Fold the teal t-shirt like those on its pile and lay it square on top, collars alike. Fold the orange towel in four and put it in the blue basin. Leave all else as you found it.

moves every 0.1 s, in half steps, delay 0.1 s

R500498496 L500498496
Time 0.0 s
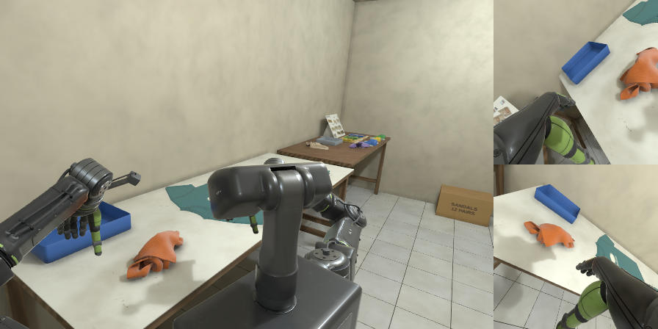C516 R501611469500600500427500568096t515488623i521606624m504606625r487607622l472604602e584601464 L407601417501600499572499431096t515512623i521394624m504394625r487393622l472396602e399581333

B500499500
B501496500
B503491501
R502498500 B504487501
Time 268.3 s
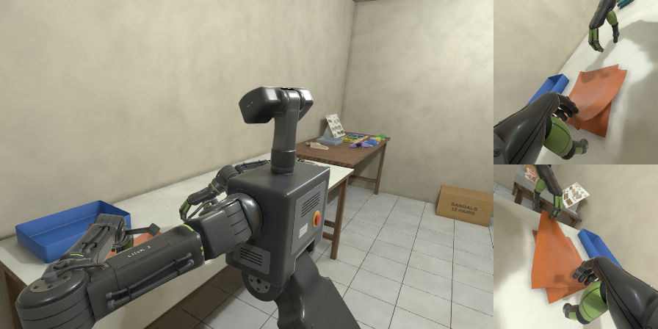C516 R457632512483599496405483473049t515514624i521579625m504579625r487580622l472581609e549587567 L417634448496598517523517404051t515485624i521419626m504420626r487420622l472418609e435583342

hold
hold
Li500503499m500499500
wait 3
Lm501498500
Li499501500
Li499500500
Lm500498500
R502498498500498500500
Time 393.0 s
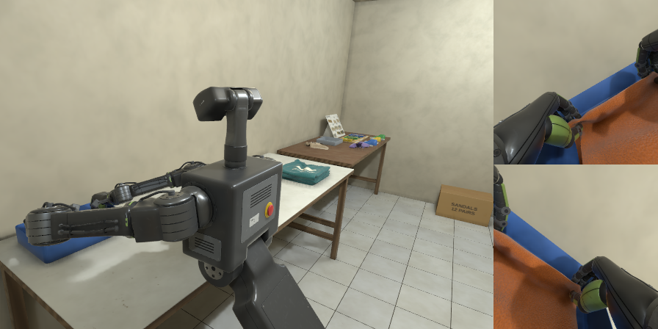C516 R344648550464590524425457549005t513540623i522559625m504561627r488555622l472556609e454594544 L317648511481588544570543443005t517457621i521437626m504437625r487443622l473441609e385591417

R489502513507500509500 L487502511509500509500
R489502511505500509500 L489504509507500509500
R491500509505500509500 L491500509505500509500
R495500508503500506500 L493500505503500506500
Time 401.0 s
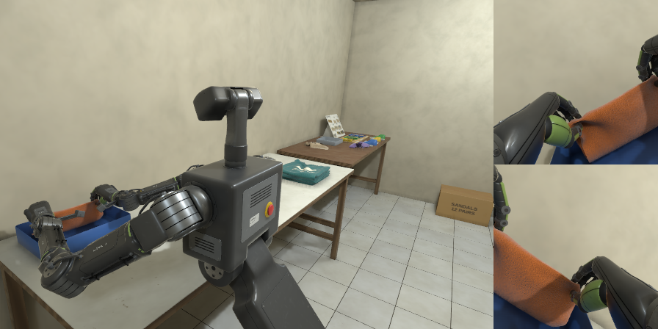C516 R344635550439569539442428538005t513541623i522560626m504561627r488555622l472556609e458599548 L318635511460568562554572457005t517457621i521437626m504437625r487443622l473441609e396620410

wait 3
R506500499498502498500 L506498499
R508502497 L508502497498500500500
R511504495498500498500 L511504493496500498500
R515508494498500498500 L515506494
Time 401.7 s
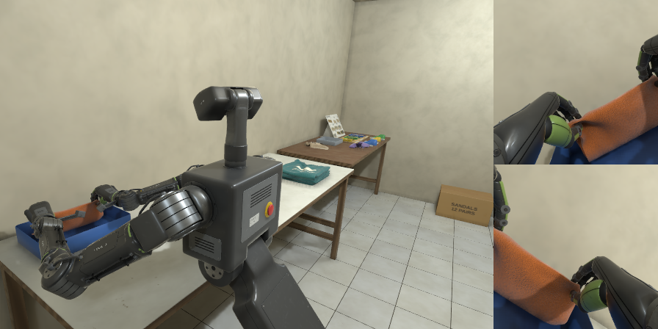C516 R345635550440570539441429539005t513541623i522560626m504561627r488555622l472556609e459599549 L318635510460568561554571456005t517457621i521437626m504437625r487443622l473441609e396621409

R517510492498500496500e504496504 L517508492498500496500
R519512490496500496500 L519510490496500496500
R517510488496500496500 L519510488494500495500
R519512490497500494500 L519512490494502495500
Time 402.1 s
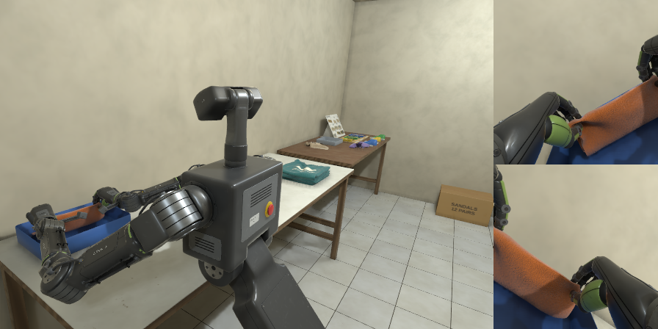C516 R348638548443573537439432540005t513541623i522559626m504561627r488555622l472556609e460599550 L322638508462571559557569454005t517457621i521437626m504437625r487443622l473441609e398622406

R519510490497500494500 L519512490497502494500
R519512490495500493500 L519512490495500493500
R517512490495500493500 L519512490495500493500
R517510490495500493500 L517510490495500493500
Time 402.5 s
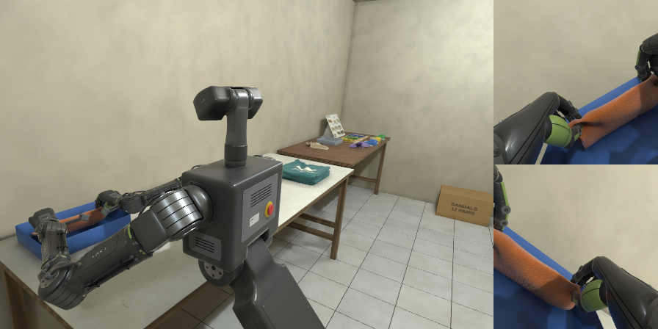C516 R352641545446576535436435542005t513540623i522559626m504561626r488555622l472556609e461600551 L325641506465574557559565452005t517458622i521437626m504437624r487443622l473441609e398623403

R519510490495500493500 L519510490495500493500
R519510490495500493500 L519510488495500493500
R517508492497500494500r500499500 L517506490495500493500
R515506492497500494500 L515504492494500495500
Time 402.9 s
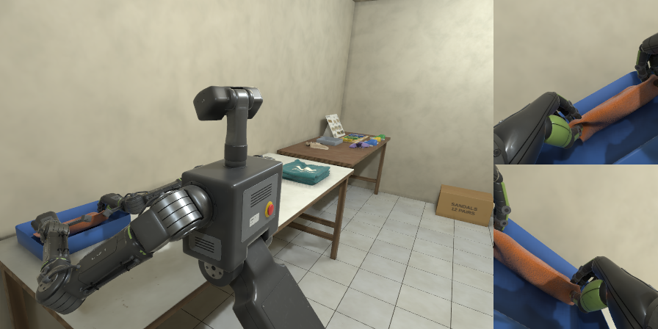C516 R355644543450580532433441544005t513540623i522559626m504561626r488554622l472556609e462601553 L329644503469578554562560449005t517458622i521437626m504437624r487443622l473441609e399623400

R513504493496500496500 L513502493496500498500
R509500495498500498500 L511502495498500498500
R506500499
hold
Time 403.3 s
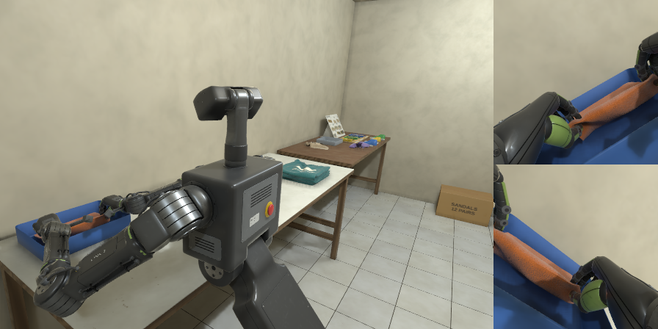C516 R358646541453583531431444545005t513540623i522559625m504561626r488554622l472556609e463601553 L331645502471580552564556448005t517458622i521437626m504437624r487443622l473441609e399623398

R504498500
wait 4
L500498500
hold
hold
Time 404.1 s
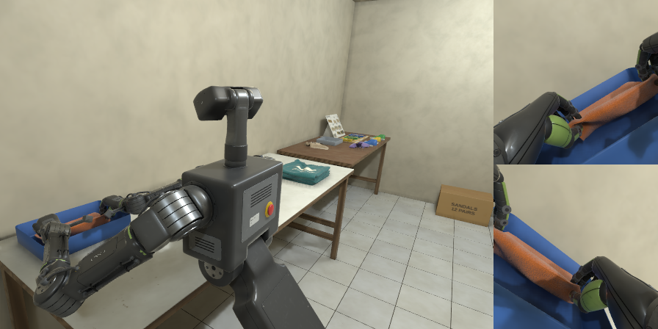C516 R358646541453583531431444545005t513540623i522559625m504561626r488554622l472556609e463601553 L331646502471581552564556448006t517458622i521437626m504437624r487443622l473441609e399623398

hold
Rt503514495
R502496500498500500500t503505498i499495498m500496498r500503500l500503500 L504496500
Rt502496501i499500500m500499499r500506499l500507500 Lt500494498i499509497m500503499r500499500l500499500
Rt502490501i499505500m500503499r500510500l500508500 L504496500498500498500t499505501i500503498m500500501r500495500l500495500
Rt502490501i499506500m501504499r500508500l500508500 Lt498512502i500499499m500498501r500493500l500493500e492488499
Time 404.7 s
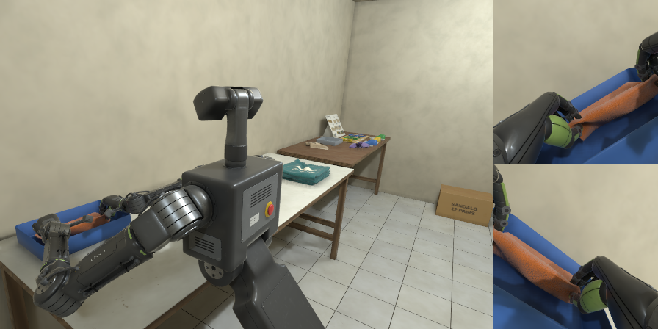C516 R358646541453583530431444546009t514536624i521560626m503561626r488558622l472560609e463601553 L331646502472581552564556448006t517459622i521437626m504437624r487442622l473440609e399623398

R504498500500500498500t501491500i500506499m501504499r500506500l500506500 Lt499515502i500495500m500495501r500491500l500492500
Rt500493500i500505500m500505500r500505500l501507500 L502496500t499514501i500493500m500494500l500493500
Ri500505500m500505500r500506500l501506500 Li500494500m500495500r500494500l500494500
R502496500t500496500i500505500m500505500r500506500l500506500 Li500495500m500496500r500495500l500494500
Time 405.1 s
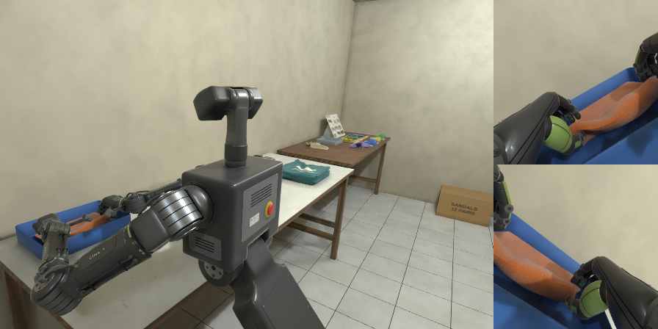C516 R358646541454584530430445546026t515525624i521567625m504567625r488566622l472569609e463601553 L331645502472581551565555448027t515475624i521432625m504432625r487433622l472431609e398621398

Rt500496500i500505500m500506500r500506500l500506500 Lt500504500i500495500m500495500r500494500l500494500
Rt500495500i500505500m500505500r500506500l500505500 L504496500t500504500i500495500m500495500r500495500l500495500
R504496500498500500500r500504500l500504500
Rt500498500e496492500
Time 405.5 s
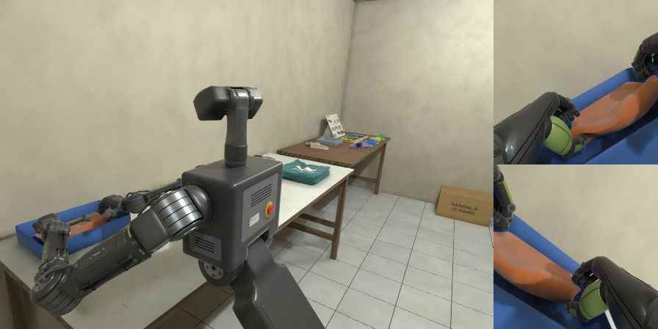C516 R358646541454584530430445546038t515520624i521573625m504573625r488574622l473576609e463600553 L331645502472581551565555447038t515480624i521426625m504427625r487426622l472424609e398621398

hold
hold
L502498500498500498500
hold
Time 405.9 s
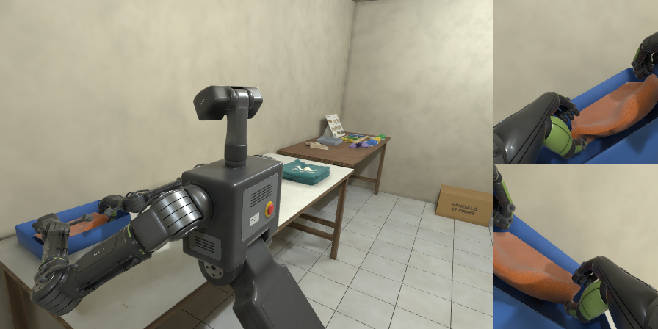C516 R358645541454584530430446546040t515519624i521574625m504574625r488575622l472577609e463599554 L331645502473581551565555447040t515481624i521425625m504426625r487425622l472424609e398621398

R502498500 L502496500500500500500
hold
Rm500501500 L504496500r500499500l500499500
R504496498500500498500 L506494499498500500500
R508492497498500496500t500499500i500501500m500501500r500501500l500501500 L508492497498500498500t500501500i500499500m500499500r500499500l500499500
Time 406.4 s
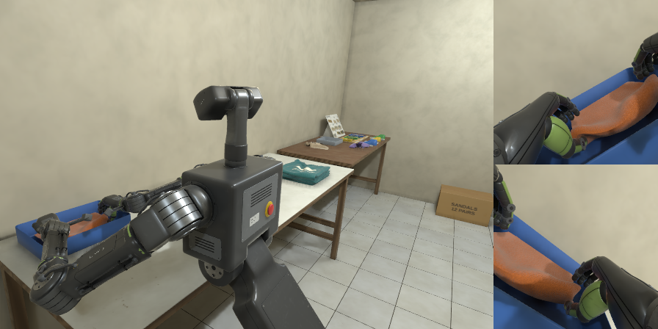C516 R358645541454584529430446546040t515519624i521574625m504574625r488575622l472577609e463599554 L331645502473582551565554447040t515481624i521425625m504426625r487425622l472423609e398621398

R511488493496500496500m500501500 L510488497496500496500l500499500
R513486493495500493500t500498500i500502500m500501500r500502500l500502500 L513486495495500493500t500502500i500498500m500498500r500498500l500498500
R513482495495500491500m500501500 L513482493493500493500
R513478495495500491500m500501500 L513480491493500493500
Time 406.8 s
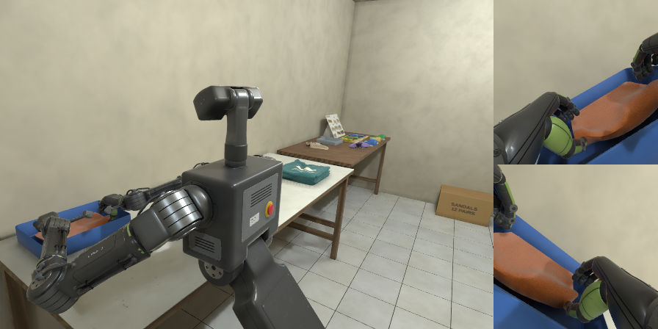C516 R360644540458586528428450547042t515518624i521575625m504576625r488576622l472578609e463598555 L333644501476584549567551446042t515482624i521424625m504425625r487424622l472422609e397619397

R513478493495500493500 L513478493495500493500
R513476493494500495500t500499500i500501500m500501500 L511476493497500494500m500499500
R511476495496500496500 L511474493496500496500
R510476497496500496500m500501500r500501500l500501500 L511474493494500495500t500501500i500499500r500499500l500499500
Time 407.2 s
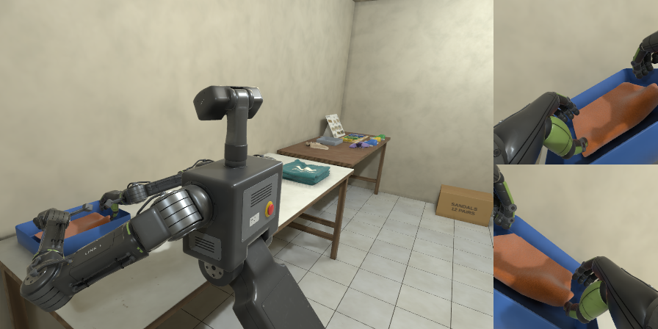C516 R362640538462589524425455549044t515517624i521576625m504577625r488577622l472579609e464595556 L335640499480587545570545444044t515483624i521423625m504423625r487423622l472421609e395616395

R510476497496500496500 L509474495496500496500
R510474497496500496500t500499500i500501500m500501500r500501500l500501500 L509476495496500496500m500499500l500499500
R512474497498500496500 L511476495496502496500
R512476497498500496500m500501500r500501500l500501500e501480506 L511476493t500501500i500499500r500499500l500499500
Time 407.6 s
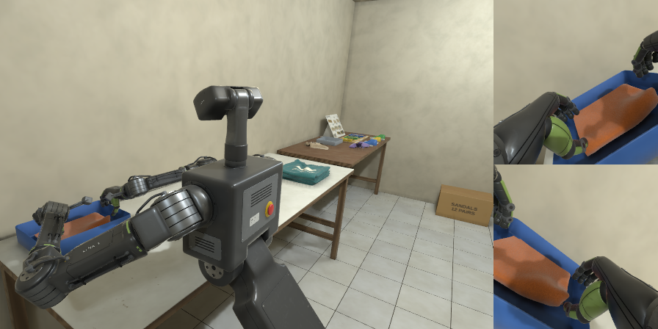C516 R364635537466591522424459550046t515517624i521577625m504578625r488578622l472580609e464592558 L336635497483589542571541443046t515484624i521423625m504423625r487422622l472420609e394613394

R512476497496500496500e498478504 L509476493498500498500
R512476497t500499500i500501500m500501500r500501500l500501500 L509474493496500496500t500501500m500499500l500499500
R512476499498500498500 L509474493496500496500
R512476499498500496500t500499500r500501500l500501500 L509476493t501501500i500499500r500499500l500499500
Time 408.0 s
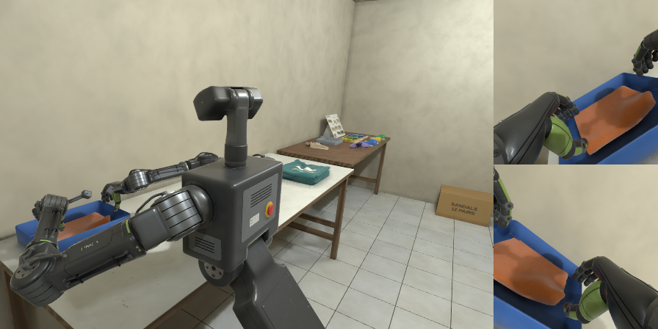C516 R366630537468593521422462551047t515516624i521578625m504578625r488579622l472581609e464588559 L338630496486590541572538441047t514484624i521422625m504422625r487421622l472419609e393610392

R510478499496500496500 L509478493498500498500
R510482497 L507480493
R508486499 L504484496498500498500t500501500
R506490499500500498500 L504490498
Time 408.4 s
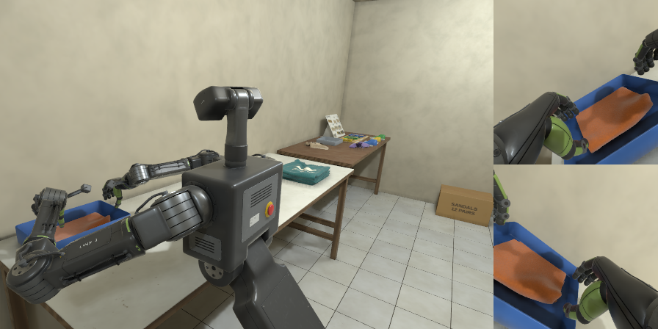C516 R368626536471594519421465551049t514515624i521579625m504579625r488579622l472581609e465586560 L339626494487591539572536441049t515485624i521421625m504421625r487420622l472419609e392608391

R504494500 L504494498
hold
hold
hold
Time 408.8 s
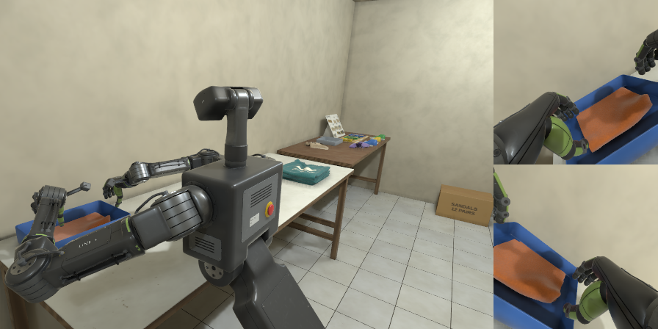C516 R369625536472594519421466551049t514515624i521579625m504579625r488579622l472581609e465585560 L340625493488591539573535441050t515486624i521421625m504421625r487420622l472418609e392607391

R500498502498500500500m500499500r500499500l500499500
R498500504t501501500m500499500r500497500l500497500
R493504507498500498500t501506500i500497500
R489506509496500496500t500505500i500495500m500495500r500495500l500495500
R485508510496500496500t500504500r500496500
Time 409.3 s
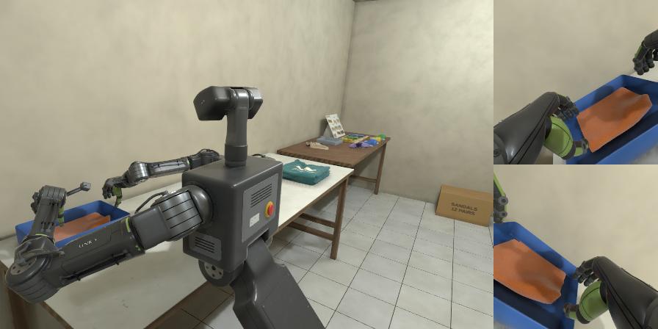C516 R367626537472594518421467551047t515516624i521578625m504578625r488577622l472579609e465585560 L340625493488591539573535441050t515486624i521421625m504421625r487420622l472418609e392607391

R485510510496500496500t500504500i500495500m500495500r500495500l500495500
R485510510496500496500i500495500m500495500r500495500l500496500
R485510510496500496500t500504500m500495500r500495500l500495500
R487512511496500496500t500504500i500495500m500495500r500495500l500495500
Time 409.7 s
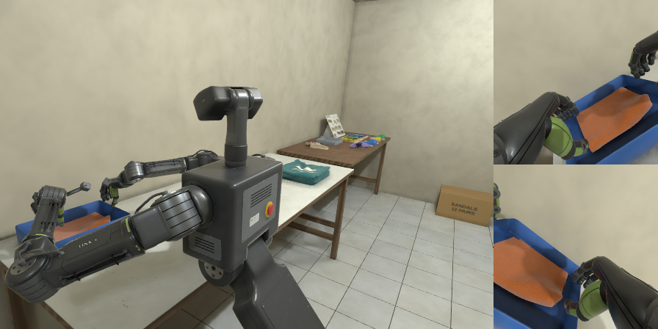C516 R364628539476596515420472552035t515522624i521572625m504572625r488572622l472574609e463586558 L340625493488591539573535441050t515486624i521421625m504421625r487420622l472418609e392607391

R487512511496502496500t500504500i500495500m500495500r500495500l500495500
R487512511496500496500t500504500m500495500r500495500l501495500
R489514511496500496500t500504500i500495500m500495500r500495500l501495500
R489514511496500496500t500504500i500495500m500495500r500496500l500496500
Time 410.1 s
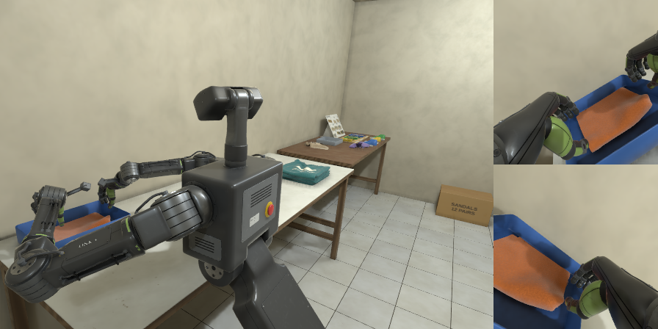C516 R360631541480597513419476553025t515526624i521566625m504566625r488565622l472568609e460587555 L340625493488591539573535441050t515486624i521421625m504421625r487420622l472418609e392607391

R489514509496500496500t500504500i500495500m500496500r500497500l500497500
R489514509498500496500t500504500l500498500
R489516509498500496500t500504500i500498500m500498500r500498500l500498500e486500482
R489518509496500496500
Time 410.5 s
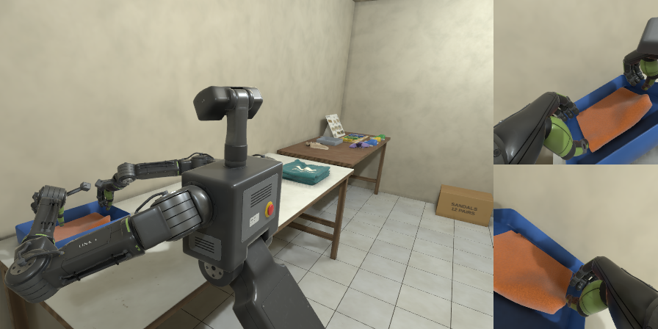C516 R357635543484598511418481554015t515531624i521561625m504561625r488561622l472563609e458588552 L340625493488591539573535441050t515486624i521421625m504421625r487420622l472418609e392607391

R489516509t500507498i500496499m500497499r500498500l500498500
R493518507498500498500t500503499i500498499m500499499
R497518506496500496500t500507498i500496499m500498499
R502520500t500499500i500501500m500500501
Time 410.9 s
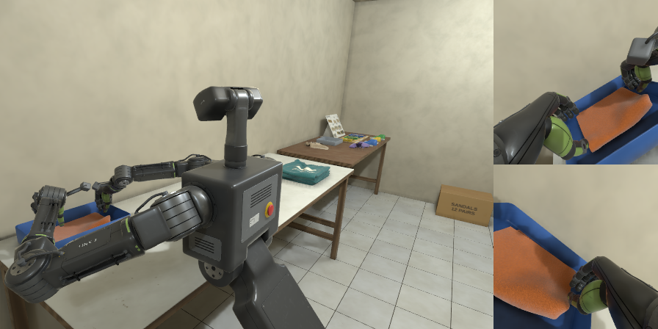C516 R354640545488599508417485554006t516537623i521557624m504558625r488559622l472561609e455589548 L340625493488591539573535441050t515486624i521421625m504421625r487420622l472418609e392607391

R506520497498500498500t500505499i500498500m500499500
R510520497t501509497i500495499m500497499
R513518495t501510497
R515516494498500498500t499494502i500503501m500501501
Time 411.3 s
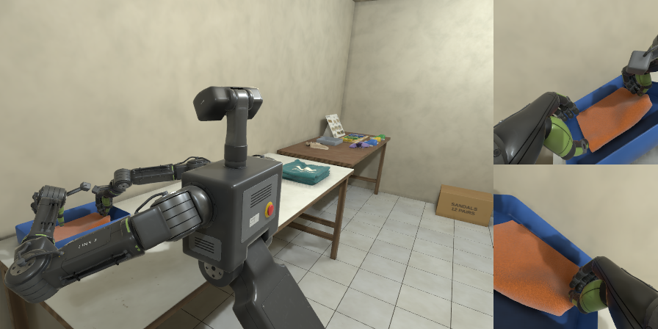C516 R355645544489599507417487554000t516541622i521555624m504557625r488559622l472561609e456591548 L340625493488591539573535441050t515486624i521421625m504421625r487420622l472418609e392607391

R517514490
R517512488498500498500m500503501
R519512490
R517512494498500498500
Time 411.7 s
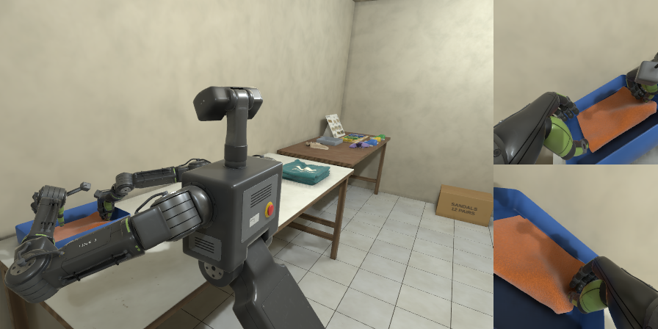C516 R358648542491599506417489554006t515537624i521558625m504558625r488559622l472561609e457593549 L340625493488591539573535441050t515486624i521421625m504421625r487420622l472418609e392607391

R513512493
R511508495498500498500
R508506497t500498501
hold
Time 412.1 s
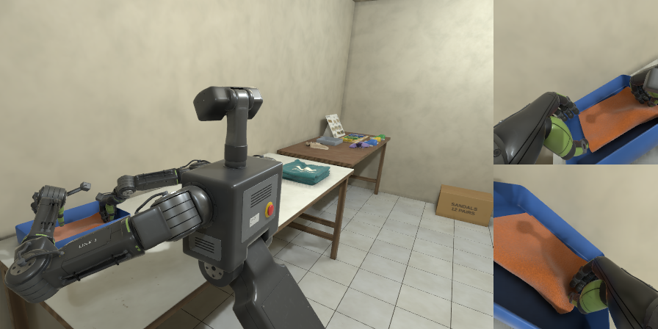C516 R360651540492600505417491555007t515537624i521558625m504559625r488559622l472561609e458595550 L340625493488591539573535441050t515486624i521421625m504421625r487420622l472418609e392607391

R504500498t500497501
hold
Rt500496501
hold
R504496500t500496501
R504492500498500498500t500495501
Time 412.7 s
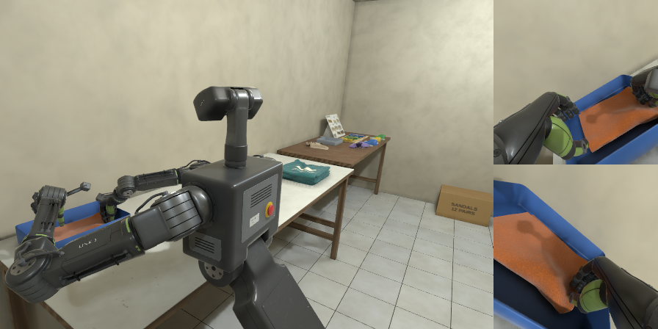C516 R361651540492600505417491555007t515537624i521558625m504559625r488559622l472561609e458595550 L340625493488591539573535441050t515486624i521421625m504421625r487420622l472418609e392607391

R504486500
R504482498498500498500e496484500
R504476498496500496500
R504472498497500494500
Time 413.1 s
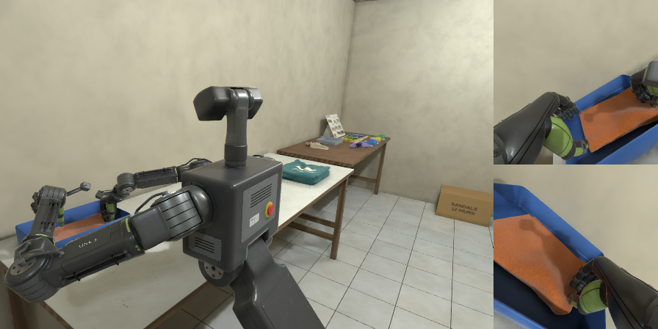C516 R361649540495600503417494555010t515533625i521558625m504559625r488559622l472561609e458593550 L340625493488591539573535441050t515486624i521421625m504421625r487420622l472418609e392607391

R506472497497500494500t500501500
R506474497495500493500t500503499
R506476497495500493500
R508480497496500496500
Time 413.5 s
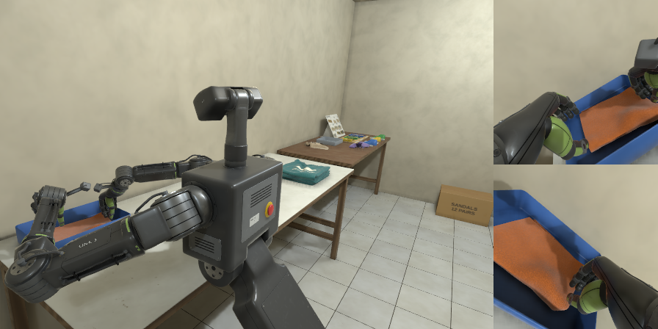C516 R362643539500600500416500555009t515534625i521558625m504559625r488559622l472561609e457590550 L340625493488591539573535441050t515486624i521421625m504421625r487420622l472418609e392607391

R508484499496500496500
R506488501
hold
hold
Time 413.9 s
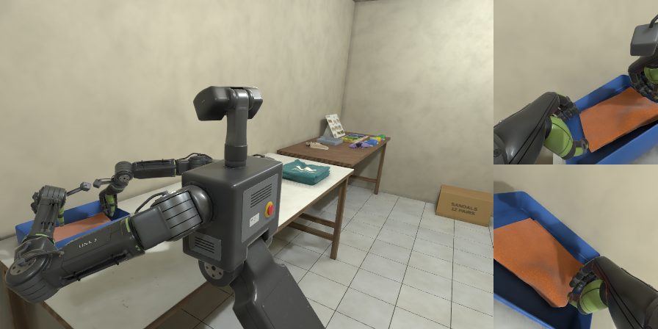C516 R363641539503600498416503555008t515535624i521558625m504559625r488559622l472561609e457588550 L340625493488591539573535441050t515486624i521421625m504421625r487420622l472418609e392607391

R502496500
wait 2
R504498500
hold
R504502498
R506504499
R506508497
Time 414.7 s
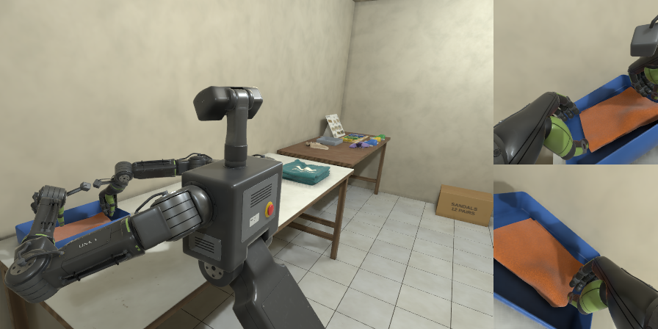C516 R363641538503600498416503555008t515535624i521558625m504559625r488559622l472561609e457588550 L340625493488591539573535441050t515486624i521421625m504421625r487420622l472418609e392607391

R506510497498500498500
R507512493
R507512495
R506514497
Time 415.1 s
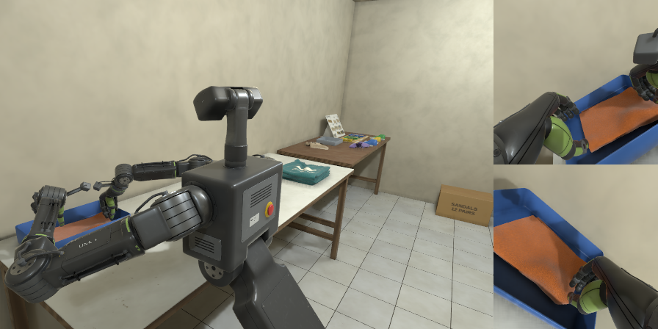C516 R364644537504600497416505555008t515535624i521558625m504559625r488559622l472561609e457589550 L340625493488591539573535441050t515486624i521421625m504421625r487420622l472418609e392607391

R506514499
R504514498
R502514498
R502514498
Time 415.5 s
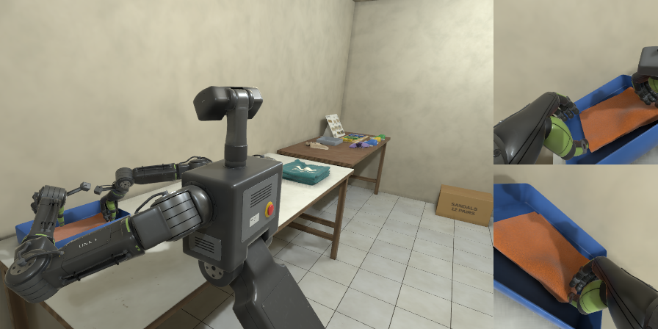C516 R364648537504600497416505555008t515535624i521558625m504559625r488559622l472561609e457592549 L340625493488591539573535441050t515486624i521421625m504421625r487420622l472418609e392607391

R504514500
R504512500
R504510500
R502508500
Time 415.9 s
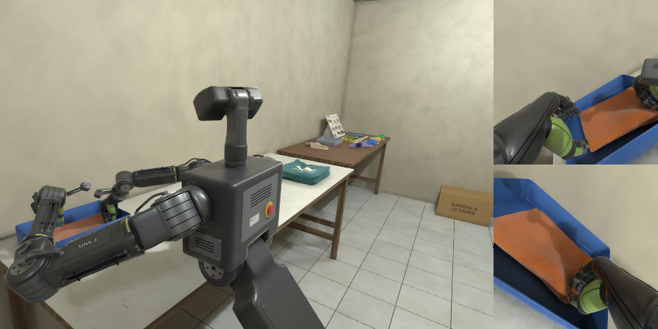C516 R365650536504600497416505555008t515535624i521558625m504558625r488559622l472561609e457593549 L340625493488591539573535441050t515486624i521421625m504421625r487420622l472418609e392607391

hold
R504502500500500498500
Rt500500501
Ri500502501
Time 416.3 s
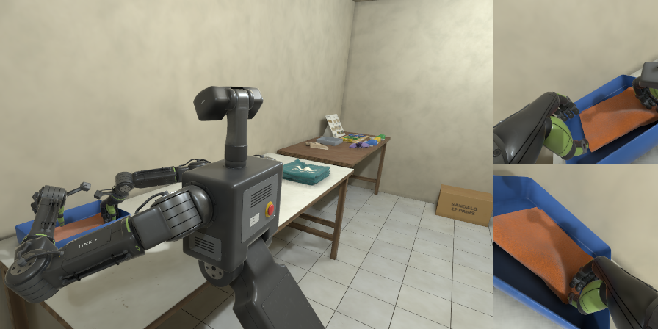C516 R365651536504600497416505555008t515535624i521557625m504558625r488559622l472561609e457593548 L340625493488591539573535441050t515486624i521421625m504421625r487420622l472418609e392607391

hold
R504498500 Lm500499500
R504492500t500499500
R504482500t500498500i500503500m500501501r500501500l500501500 L502496500498500500500i500499500r500499500l500499500
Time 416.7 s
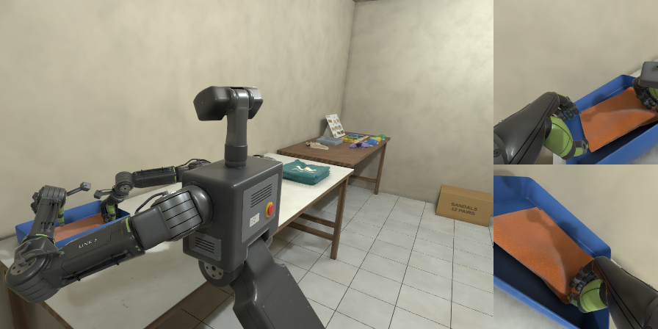C516 R365651536504600497416505555008t515536625i521558626m504558625r488559622l472561609e457593549 L340625493488591539573535441050t515486624i521421625m504420625r487420622l472418609e392607391

R502470500500500502500 L502494500
R504462500i500503500m500501500r500502500l500502500e499478506 L502492498498500498500t500501500
R504456500i500501500e501474506 L504492496
R504452500502500502500t500496500i500503500m500505500r500505500l500505500e501476506 L502490496t500502500i500498500m500498500r500498500l500498500
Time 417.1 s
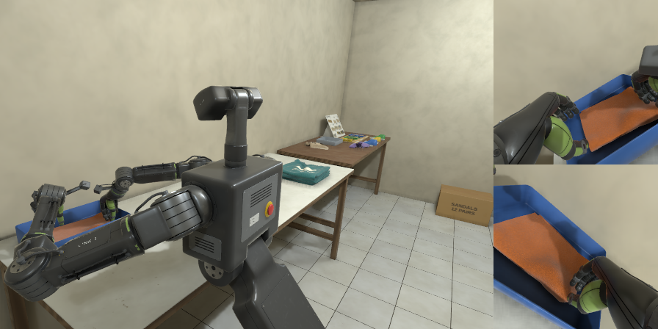C516 R365645537504600498416504555011t515534625i521561626m504559626r488560622l472562609e457591550 L339624493489592538573533440051t515486624i521420625m504420625r487420622l472418609e391606391

R506454501504498504500i500503500 L502490496496502498500
R510454503504494504500t500491500i500508500m500509500r500508500l500508500 L503488494494504497500t500503500i500497500m500497500r500497500l500497500
R513452506501494506500 L505486494494504497500
R515454506501494506500t500491500i500509500m500508500r500509500l500509500 L505484492492504497500t500503500i500497500m500497500r500497500l501498500
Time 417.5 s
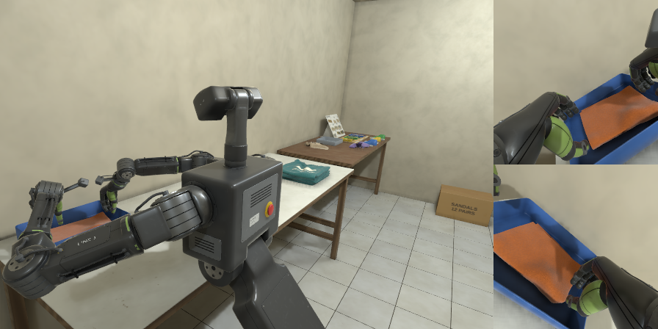C516 R366635537501600500415501553024t515528625i521566626m504567626r488567622l472569609e458586553 L340622492491593535572530438055t515488624i521418625m504418625r487417622l472415609e391605391

R517456506503492506500t500493500i500507500m500507500r500507500l500507500 L505482490492504497500
R520458504504492504500t500491500i500508500m500508500r500508500l500508500 L505482489492504497500t500503500i500497500m500497500r500497500l501498500
R522460504502492504500i500506500m500507500r500506500l500506500 L505482489492506497500l500498500
R524462505499490506500t500492500i500507500m500508500r500508500l500508500 L505482489492506497500t500504500i500497500m500497500r501497500
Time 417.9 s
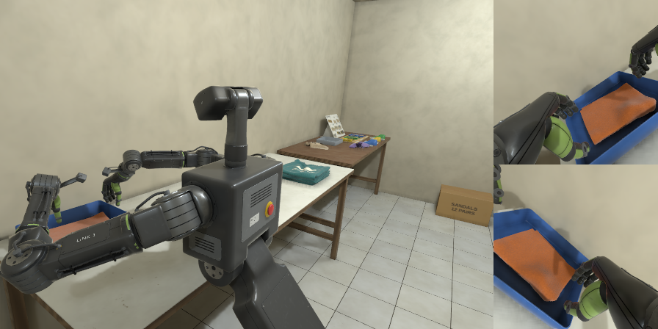C516 R369625538496600502412495547045t515517625i521577626m504577626r488577622l472579609e464582559 L340619489495595530571524434062t515492624i521415625m504414625r487414622l473412609e389601391

R528464505499490506500t500494500i500506500l501505500e527486527 L507480487492506497500l500498499
R532464503500490504500t500491500i500508500m500508500r500508500l500507500e525480525 L508480485492506497500t500504500i500496500m500496500r500496500l500497499
R534464502500490504500i500506500r500506500l501503500 L508480485492506497500
R534468504500490504500t501492500i500507500m500507500r500508500l500506499 L508482485492506497500t500503500i500497500m500497500r500497500l500497499
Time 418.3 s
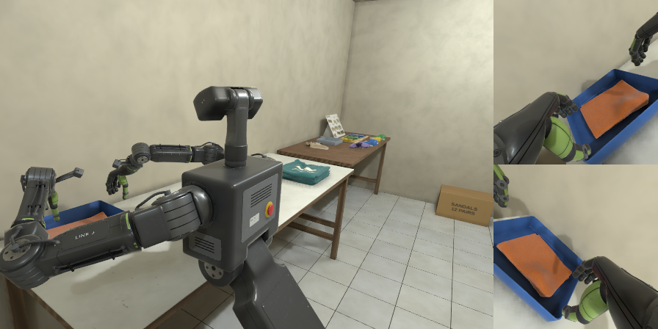C516 R374618539492600501409492541060t514509625i521584626m504585626r488585622l472587609e468579564 L341616486498597525568519430069t515495624i521411625m504411625r488411622l472409609e389598391

R534474504500490504500i500505500l500505499 L508482485494504497500e496482498
R528478503500492504500t500495500i500505500m500505500r500505500l500505498 L505486489494504497500t500502500i500498500m500498500r500498500l500498499e498486496
R522482502 L505488490e498490500
R514490502500498500500l500502499 L505492494498502500500
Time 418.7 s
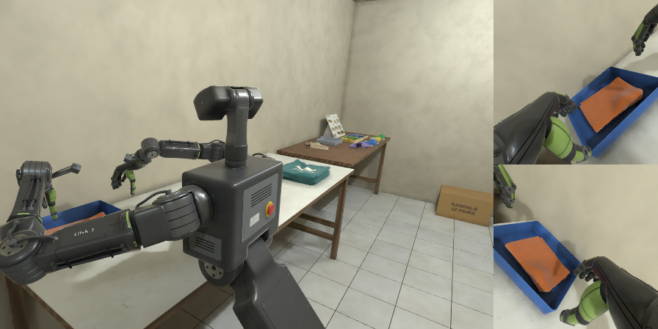C516 R380613539489599501407489535073t515503625i521591626m504591626r487592622l473591608e475577569 L342613483501598520566515426074t515497624i522409625m504409625r488408622l473408608e388595390

hold
hold
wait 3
R502498498
hold
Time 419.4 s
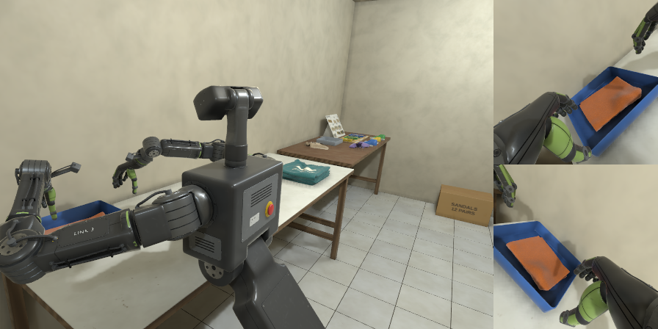C516 R381612540489599501407490535075t515501625i521592626m504592626r487593622l473590609e476577570 L342612482501598520566514426074t515498624i522408625m504408625r487408622l473409608e388594390

hold
hold
R512496499t500502500i500499500l499504499 L511494495t500501500i499499500m500499500r500499500
R524492499t501504500i500498500m500499500 L517492488498500500500t500503500i499497500m500497500r500497500l499495498
